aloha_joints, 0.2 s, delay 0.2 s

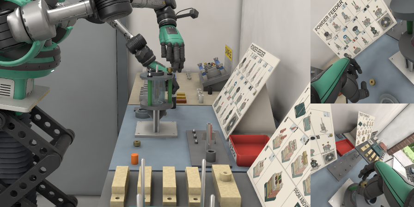R joints 115 -3 -103 67 89 -114 140, 519 23 219, -2 1 -100, 24 -97 -1, 22, tips 14 28 124, 24 65 125, 6 66 125, -10 40 66, -22 39 60. L joints 112 64 -121 125 45 -57 77, 486 202 76, 1 1 -100, -100 2 -1, 13, tips 17 -27 107, 18 -67 107, 6 -44 74, -10 -40 66, -22 -39 60. Torso joints 223. Base. Camera 455 -1383 475, 0 97 -26, 100 0 1
[1.954, 1.119, -2.111, 2.190, 0.782, -1.002, 1.344, 0.14, 0.017, -0.027, 0.107, 0.018, -0.067, 0.107, 0.006, -0.044, 0.074, -0.010, -0.040, 0.066, -0.022, -0.039, 0.060, 2.014, -0.061, -1.790, 1.173, 1.553, -1.990, 2.447, 0.23, 0.014, 0.028, 0.124, 0.024, 0.065, 0.125, 0.006, 0.066, 0.125, -0.010, 0.040, 0.066, -0.022, 0.039, 0.060, 0.223, 0.000, 0.000, 0.000]

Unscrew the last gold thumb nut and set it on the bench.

[1.950, 1.116, -2.113, 2.187, 0.778, -1.000, 1.347, 0.14, 0.017, -0.026, 0.106, 0.017, -0.067, 0.107, 0.006, -0.044, 0.075, -0.011, -0.040, 0.066, -0.021, -0.039, 0.060, 2.060, -0.018, -1.828, 1.298, 1.608, -1.951, 2.495, 0.23, 0.015, 0.028, 0.124, 0.024, 0.065, 0.125, 0.006, 0.065, 0.125, -0.010, 0.040, 0.066, -0.021, 0.039, 0.060, 0.225, 0.000, 0.000, 0.000]
